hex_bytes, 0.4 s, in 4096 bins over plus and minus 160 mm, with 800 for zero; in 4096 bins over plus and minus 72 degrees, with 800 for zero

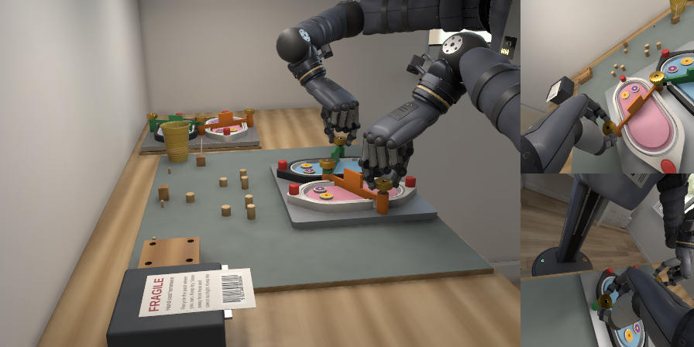R 164 284 1018, 3 100 4, 77 0 -64, 12, tips 15 28 124, 16 65 125, 6 45 62, -10 43 56, -22 41 51. L 194 281 748, -2 100 4, 97 1 23, 11, tips 15 -30 124, 15 -67 125, 6 -45 63, -10 -43 56, -22 -42 51. Base. Camera 360, -1 33 94, 100 3 0

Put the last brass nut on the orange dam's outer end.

7FD8047FA8007E9801FFF80080080080C7FD8068008008008008008008008008008007FA81E7FF7F1800FFF80080080080580C7FC800800800800800800800800800800800800
